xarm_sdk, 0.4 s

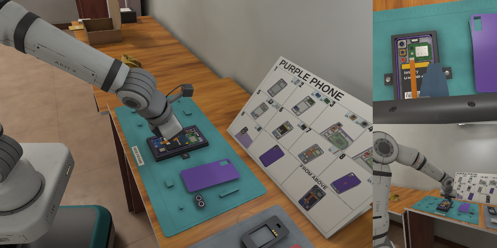R 583 19 56, 50 18 -84, 34 -94 0, 0. Base. Camera 529 -441 513, 9 75 -66, 100 -7 6
arm.set_servo_cartesian([582.7, 18.6, 55.7, -180.0, -32.4, 20.1])
arm.set_gripper_position(0)
base.move(0.0, 0.0, 0.0)

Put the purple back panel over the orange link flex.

arm.set_servo_cartesian([625.9, -48.2, 55.1, -179.8, -32.8, 16.5])
arm.set_gripper_position(309)
